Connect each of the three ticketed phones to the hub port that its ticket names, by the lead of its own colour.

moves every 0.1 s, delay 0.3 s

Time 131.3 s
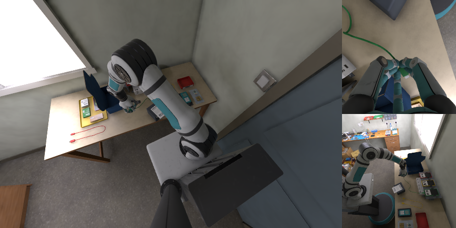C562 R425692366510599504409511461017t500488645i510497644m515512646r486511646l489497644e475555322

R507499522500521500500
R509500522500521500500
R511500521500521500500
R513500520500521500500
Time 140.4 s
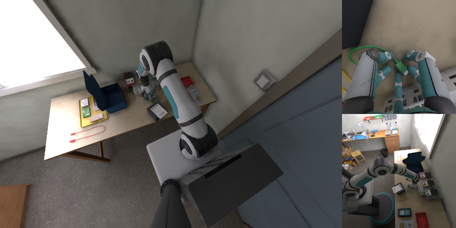C562 R452706402505599489465512593045t500468647i528491647m518524645r482524645l472491647e487571348

hold
Rt500505498i493502498m495493497r504494497l507502497
Rt500497502i505498504m503503503r497504503l495498503
Rt500494504i509497506m505507505r494507506l492497505
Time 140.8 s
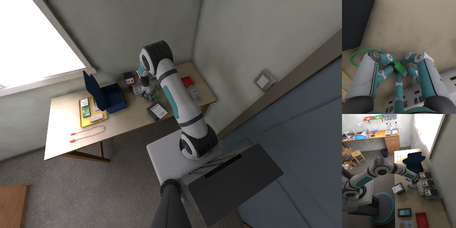C562 R453706401505599488465513593027t500476643i517494641m512517642r488516642l484495642e487570348

Rt500495503r495507505
hold
hold
Rt500498501i506498501m504506502r496506502l493498501
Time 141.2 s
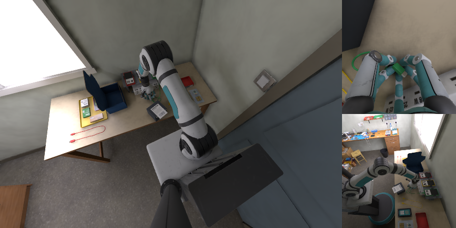C562 R453706401505599488465513593031t500474645i520493645m513518644r487518644l481494644e487570348

Rm505507502r495507502
Rm506507503r495508503
Rm505507502r495507502
Rm505506502
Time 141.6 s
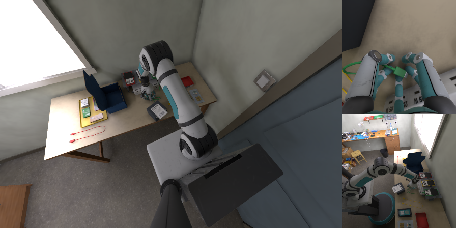C562 R453706401505599488465513593034t500472646i523492646m514519645r486519645l477493646e487570348

Rr496506502
Rm504505502
Rr496505502
Rm504505503
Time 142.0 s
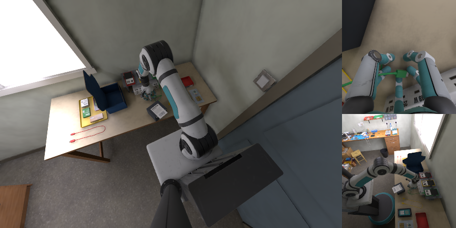C562 R453706401505599489465512593042t500471647i528491647m517523646r483523646l472491646e487570348

hold
Rm503505503
Rr497504503
hold
